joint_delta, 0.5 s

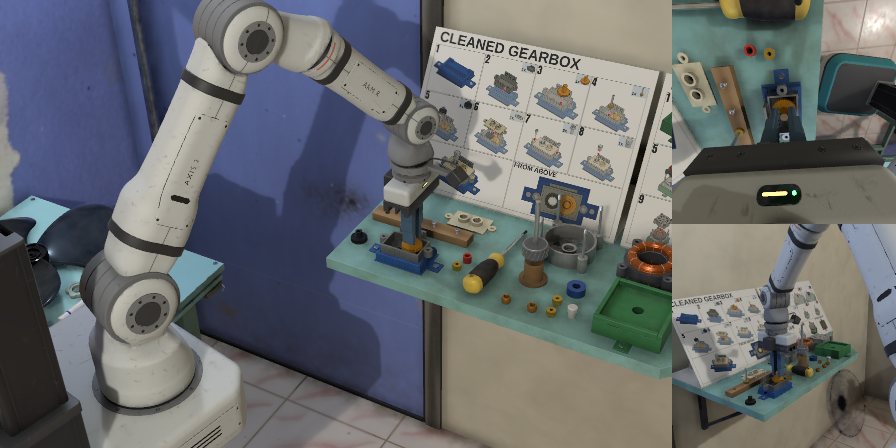R joints 13 28 108 0 44 66, 552 -110 58, 0 1 -100, -98 -19 0, 11. Torso joints 464. Camera -559 -1036 1108, 58 58 -58, 68 -73 -5

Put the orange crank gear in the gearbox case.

R500511504500485500489
